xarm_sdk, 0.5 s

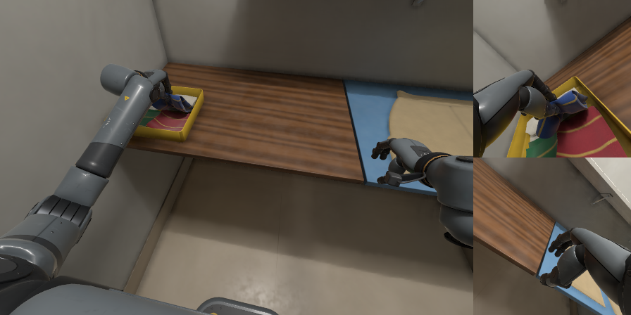R 514 -279 118, 25 0 -97, 97 0 25, 50, tips 17 13 124, 27 80 125, 6 80 125, -13 40 67. L 715 385 107, 34 -1 -94, -94 -1 -34, 0, tips 17 -35 125, 24 -51 125, 6 -51 126, -14 -43 56. Base. Head 11 50. Camera 125 15 547, 62 13 -77, 20 -98 0
right.set_servo_cartesian([514.3, -278.9, 118.2, 165.6, -0.1, 90.1])
right.set_gripper_position(447)
right.move_thumb(16.6, 13.3, 123.8)
right.move_index(26.6, 80.0, 124.6)
right.move_middle(5.6, 80.4, 124.6)
right.move_ring(-13.1, 40.4, 66.9)
left.set_servo_cartesian([715.2, 384.5, 107.3, -160.2, -0.8, -89.6])
left.set_gripper_position(0)
left.move_thumb(16.6, -35.5, 125.2)
left.move_index(23.8, -51.3, 125.2)
left.move_middle(5.6, -51.3, 125.7)
left.move_ring(-13.6, -42.9, 56.2)
base.move(0.0, 0.0, 0.0)
head.move(11.4, 50.4)

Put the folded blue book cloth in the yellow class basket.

right.set_gripper_position(445)
right.move_thumb(16.5, 13.4, 123.8)
right.move_index(26.4, 79.4, 124.4)
right.move_middle(5.6, 79.7, 124.9)
right.move_ring(-13.1, 40.4, 67.0)
left.set_servo_cartesian([706.1, 383.8, 99.6, -161.7, -1.1, -89.6])
left.move_thumb(19.5, -62.7, 115.2)
left.move_index(22.7, -38.2, 120.1)
left.move_middle(5.6, -39.7, 119.6)
left.move_ring(-13.4, -42.7, 56.2)
